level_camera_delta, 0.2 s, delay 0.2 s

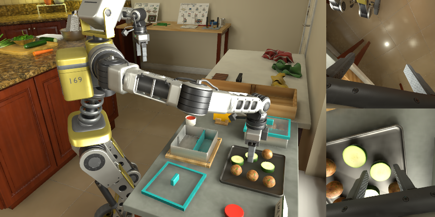R 307 611 811, 0 100 0, 40 0 92, 55. L -127 388 1388, 0 100 0, -32 0 95, 110. Base. Camera 637, -2 45 89, 100 4 0

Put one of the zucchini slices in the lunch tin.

R500500500500500500496 L500500500 B500500500
